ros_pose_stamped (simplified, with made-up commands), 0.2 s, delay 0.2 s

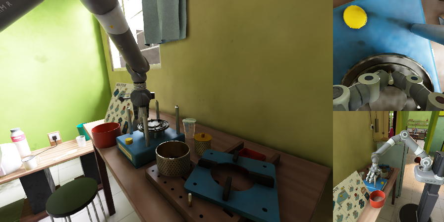R 646 145 136, 4 8 -100, 52 85 9, 1, tips 0 -11 174, 30 94 176, 0 13 179, -30 94 177. Base. Camera 233 -449 400, 67 69 -28, 70 -71 -7
pose: {position: {x: 0.6458, y: 0.1447, z: 0.1363}, orientation: {x: 0.268, y: 0.962, z: 0.045, w: 0.006}}
gripper: {position: 0.0007}
thumb: {thumb_x: 0.0000, thumb_y: -0.0110, thumb_z: 0.1739}
index: {index_x: 0.0303, index_y: 0.0944, index_z: 0.1764}
middle: {middle_x: 0.0000, middle_y: 0.0130, middle_z: 0.1786}
ring: {ring_x: -0.0303, ring_y: 0.0944, ring_z: 0.1767}
base: {forward: 0.0000, left: 0.0000, turn_left: 0.000}

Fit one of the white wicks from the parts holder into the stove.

pose: {position: {x: 0.6449, y: 0.1440, z: 0.1351}, orientation: {x: 0.268, y: 0.962, z: 0.043, w: 0.005}}
gripper: {position: 0.0091}
thumb: {thumb_x: 0.0000, thumb_y: -0.0143, thumb_z: 0.1729}
index: {index_x: 0.0303, index_y: 0.0945, index_z: 0.1763}
middle: {middle_x: 0.0000, middle_y: 0.0176, middle_z: 0.1781}
base: {forward: 0.0001, left: 0.0000, turn_left: 0.000}
